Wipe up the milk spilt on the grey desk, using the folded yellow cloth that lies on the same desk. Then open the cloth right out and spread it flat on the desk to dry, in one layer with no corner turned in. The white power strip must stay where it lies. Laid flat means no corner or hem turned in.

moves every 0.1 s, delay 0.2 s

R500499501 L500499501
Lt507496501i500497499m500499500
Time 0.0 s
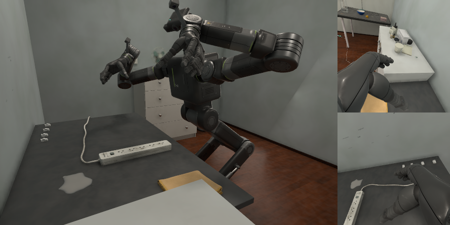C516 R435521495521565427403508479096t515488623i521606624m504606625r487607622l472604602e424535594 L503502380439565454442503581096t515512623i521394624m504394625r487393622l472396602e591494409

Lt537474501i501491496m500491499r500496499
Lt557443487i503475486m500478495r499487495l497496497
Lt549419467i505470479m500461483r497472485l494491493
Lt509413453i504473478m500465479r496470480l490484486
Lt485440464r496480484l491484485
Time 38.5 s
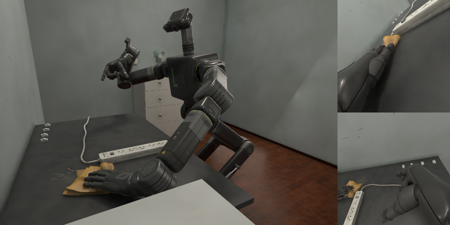C516 R435521495521565427403508479072t515488623i515606624m506543574r490540566l479539560e424535594 L461601374467592520579539452029t556396575i527357597m505347601r483355597l460377585e537527400

L513505497m499510510r500503503
L516505498499498497500
L518505500499498497500m500510511
L520505502499498497500i501503503
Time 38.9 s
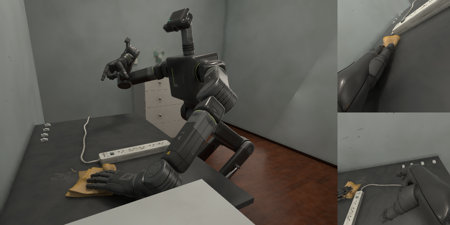C516 R435521495521565427403508479072t515488623i515606624m506543574r490540566l479539560e424535594 L464601373466592519580539454029t556396575i526357597m504347602r482355597l460377585e541526399

L520505505
L521506507499499497500
L522506509499499497500m502510510r501503503
L526505512499499497500i502502503m503510510
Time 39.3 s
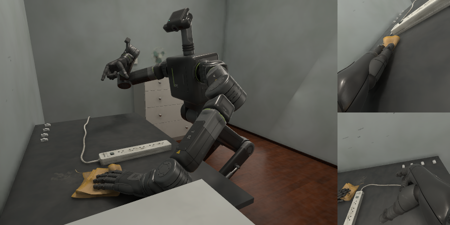C516 R435521495521565427403508479072t515488623i515606624m506543574r490540566l479539560e424535594 L470601374466592519581539456029t556396575i525357597m502347602r481356598l460377585e549523398

L528505515m504510510
L525505514499500497500r502502503
L519506511i502503503m505510509
L512506507
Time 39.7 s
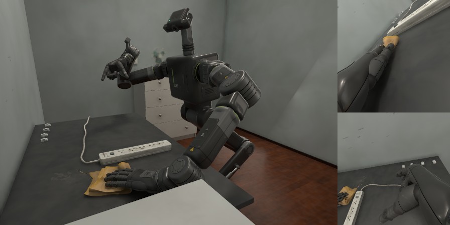C516 R435521495521565427403508479072t515488623i515606624m506543574r490540566l479539560e424535594 L479601378465592518582539459029t556396575i526357597m502347602r481356598l460377585e560520397

L507506504498501497500r502502503
Lm505509509
Li502502503r503503503
Lr502502502
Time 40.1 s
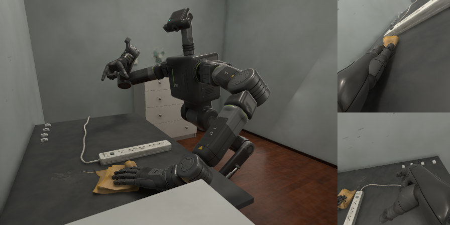C516 R435521495521565427403508479072t515488623i515606624m506543574r490540566l479539560e424535594 L481601380465592518583539459029t556396575i527357597m504347602r482355598l460377585e563520398

Lr502502502
Li501501501r502503503
hold
Lm504509510r501503503
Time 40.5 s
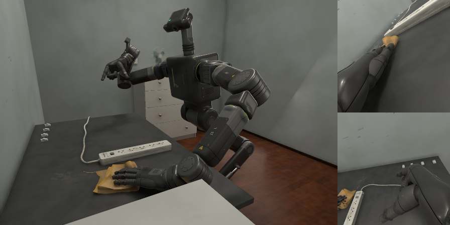C516 R435521495521565427403508479072t515488623i515606624m506543574r490540566l479539560e424535594 L481601380465592518583539459030t556396575i527356597m504347602r483355597l460377585e563520398

Li501503502
hold
Lm504510510
hold
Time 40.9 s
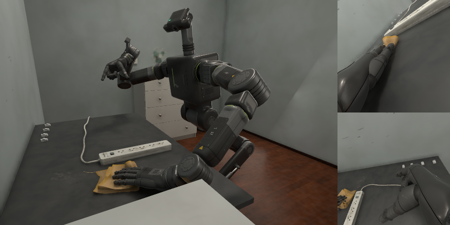C516 R435521495521565427403508479072t515488623i515606624m506543574r490540566l479539560e424535594 L481601380465592518583539459029t556396575i528357596m504346602r483355597l460377585e563520398

Li500502503
hold
L504505503m504510509
L509504506i499502502r500502502
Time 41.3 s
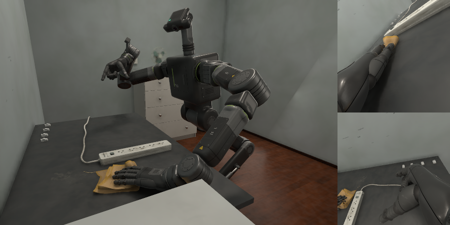C516 R435521495521565427403508479072t515488623i515606624m506543574r490540566l479539560e424535594 L481601380465592518583539459029t556396575i528357597m504347602r483355598l460377585e563520398

L515504510
L523504516m504509509
L530504521
L533504524
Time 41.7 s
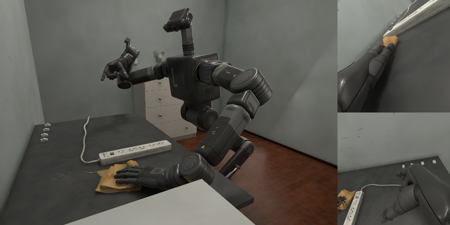C516 R434521495521565427403508479072t515488623i515606624m506543574r490540566l479539560e424535594 L484601382465592518583539459029t556396575i526357597m504347602r482356598l460377585e568519398

L534504524
L533503524i501502502
L534503524
L533504524i502501502r501501502
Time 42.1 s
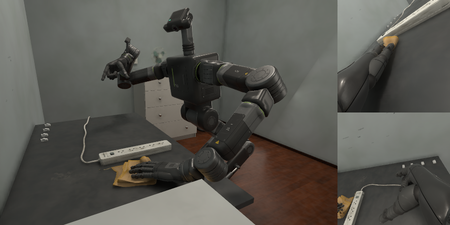C516 R435521495521565427403508479072t515488623i515606624m506543574r490540566l479539560e424535594 L497601390466592517583538459029t556396575i526357597m504347602r482356598l460377585e582517402

L533504523
L533503524
L533503524m504508508
L529503521
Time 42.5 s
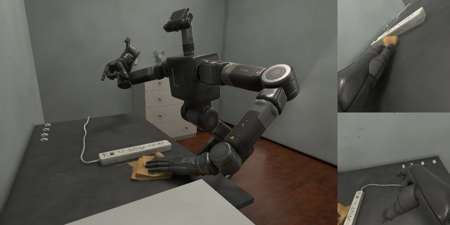C516 R435521495521565427403508479072t515488623i515606624m506543574r490540566l479539560e424535594 L509601398466592517583538459029t556396575i527356597m504347602r482355598l460377585e594516408

L522503516
L514503510m504508508
hold
hold
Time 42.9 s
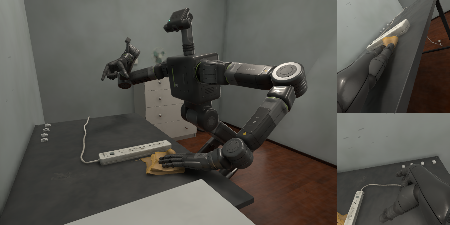C516 R435521495521565427403508479072t515488623i515606624m506543574r490540566l479539560e424535594 L518601404466592517583538459029t556396575i527356597m505347602r482355598l460377585e602515413

Lr501502502
hold
L502499502i501502501
L502490502r501502501
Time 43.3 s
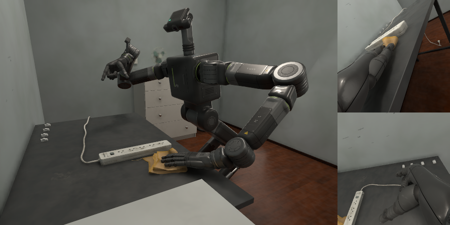C516 R435521495521565427403508479072t515488623i515606624m506543574r490540566l479539560e424535594 L518601404466592517583538459029t556396575i527356597m505347602r482355598l460377585e602515413

L502478502498502498500m503507507
L500466502497503498500i500500499r500499499
L496459503495506498500i499498499m499498498
L494460504493509498500i499499500m497494494r499498499e509494508
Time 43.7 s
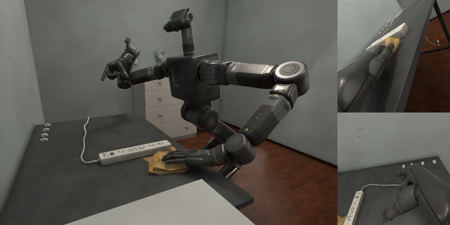C516 R435521494521565427403508479072t515488623i515606624m506543574r490540566l479539560e424535594 L519593405468593516583536457025t556396575i528358598m508354609r483357599l460377585e606513416

L493463504491512498500i499499500m497493493e504497504
L493465503491512498500e502497502
L493469504491511498500m499498498r500499499e501497501
L494473504493509498500i500500499r500499498
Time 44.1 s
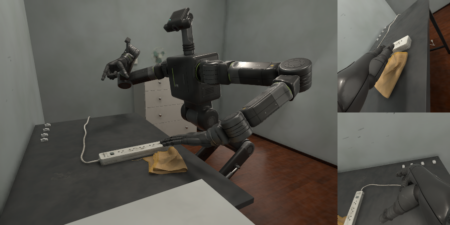C516 R435521495521565427403507479072t515488623i515606624m506543574r490540566l479539560e424535594 L517580405472595511577529444029t556396575i527356597m505348603r482355597l460377585e609511418

L496482503495507498500
L498491502i500500499
L499497501r500499498
hold
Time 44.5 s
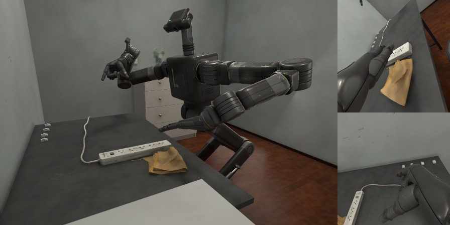C516 R435521495521565427403508479072t515488623i515606624m506543574r490540566l479539560e424535594 L515571406475597505570522432029t556396575i527357596m505347602r483356599l460377585e608510418

hold
Lt502501500i500501501r500499499
Lt515513508i497507509m499516513
Lt522541526i492520519m499559524r501537520l501515512
